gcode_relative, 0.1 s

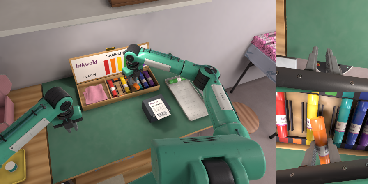R 702 -170 85, -2 0 -100, 21 -98 0, 25. L 503 211 162, -1 0 -100, -8 -100 0, 18. Camera 42 160 913, 54 -31 -78, -44 -90 4

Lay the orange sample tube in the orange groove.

T1 G91 G1 X5.3 Y17.9 Z-2.9 A0.4 B-0.1 C-4.0 S0.0
T2 G91 G1 X0.1 Y0.5 Z-0.2
